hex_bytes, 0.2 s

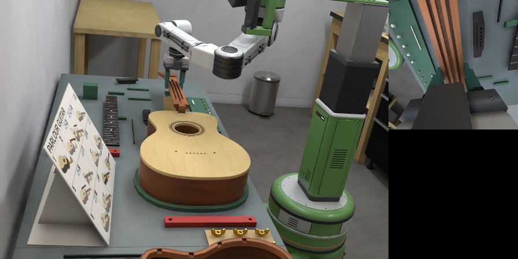R -6 633 1805, 0 100 0, -98 0 -18, 48. Base. Camera 1624, 5 41 91, 99 -12 0

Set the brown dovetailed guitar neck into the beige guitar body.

8087FD8B380080080096E800800800
